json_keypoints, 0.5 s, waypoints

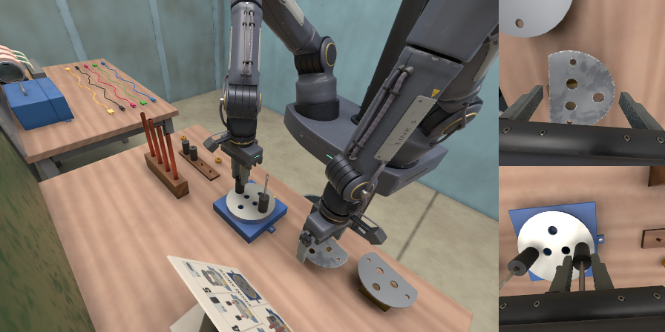R 446 -19 108, 0 0 -100, 21 -98 0, 26. L 365 232 54, 0 0 -100, 100 1 0, 110. Base. Camera 694 397 552, -43 -64 -64, -86 52 5
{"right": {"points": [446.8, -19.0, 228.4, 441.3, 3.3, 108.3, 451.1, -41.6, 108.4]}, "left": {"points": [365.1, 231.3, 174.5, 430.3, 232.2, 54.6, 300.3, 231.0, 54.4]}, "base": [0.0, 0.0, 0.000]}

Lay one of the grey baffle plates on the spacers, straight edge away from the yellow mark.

{"right": {"points": [446.1, -18.0, 227.7, 439.4, 11.2, 107.6, 452.7, -48.2, 107.9]}, "left": {"points": [364.8, 232.9, 175.1, 415.2, 232.7, 55.2, 314.4, 231.8, 55.1]}, "base": [-0.2, 0.2, 0.000]}
